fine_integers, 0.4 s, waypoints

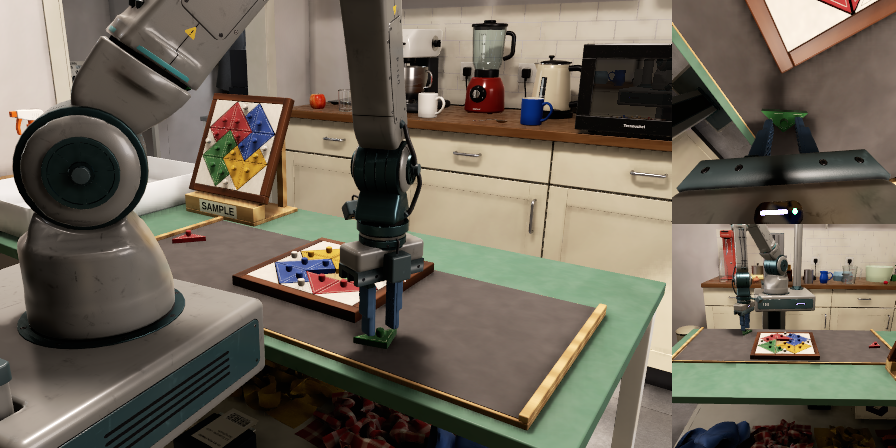R 374 -178 42, 0 0 -100, 87 -49 0, 30. Base. Camera -332 -496 423, 84 46 -29, 48 -88 0
37403,-17789,4206,-27085,-15849,43,3048,0,0,0

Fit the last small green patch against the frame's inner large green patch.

37426,-17795,3556,-27168,-15884,48,48,-3,-1,1
